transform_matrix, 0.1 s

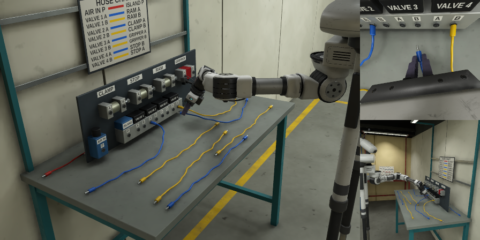R 877 -29 74, 48 12 -87, 25 -97 0, 12. Base. Camera -53 1337 769, 53 -75 -41, -83 -56 -4
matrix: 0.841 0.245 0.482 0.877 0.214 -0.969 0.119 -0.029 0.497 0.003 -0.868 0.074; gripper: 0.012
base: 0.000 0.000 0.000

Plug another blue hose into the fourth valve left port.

matrix: 0.865 0.082 0.495 0.899 0.072 -0.997 0.038 -0.049 0.497 0.003 -0.868 0.071; gripper: 0.000
